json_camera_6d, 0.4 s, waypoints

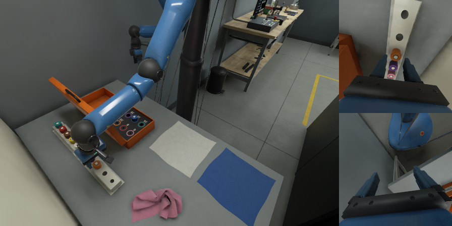R -228 -349 1183, -4 72 69, 43 63 -64, 94. L -308 196 676, -20 61 76, -63 51 -58, 45. Base. Camera 701, 4 -73 -69
{"right": {"position": [-0.228, -0.349, 1.183], "rotation": [0.903, -0.269, 0.335, 0.428, 0.634, -0.644], "gripper": 0.094}, "left": {"position": [-0.308, 0.196, 0.676], "rotation": [0.747, 0.601, -0.283, -0.633, 0.514, -0.579], "gripper": 0.045}, "base": [0.000, 0.000, 0.000]}

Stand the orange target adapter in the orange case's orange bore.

{"right": {"position": [-0.228, -0.349, 1.183], "rotation": [0.903, -0.269, 0.335, 0.428, 0.634, -0.644], "gripper": 0.094}, "left": {"position": [-0.309, 0.217, 0.695], "rotation": [0.746, 0.599, -0.292, -0.637, 0.514, -0.574], "gripper": 0.045}, "base": [0.000, 0.000, 0.000]}
